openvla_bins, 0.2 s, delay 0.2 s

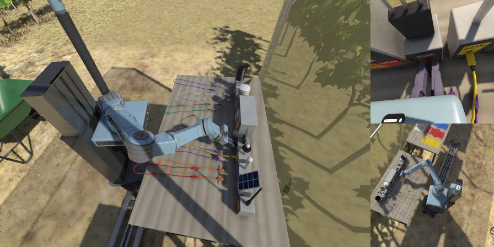R 251 110 872, 79 48 38, -17 76 -62, 10. Camera 812, -6 -63 -77

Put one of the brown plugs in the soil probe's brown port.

128 128 128 128 128 128 88
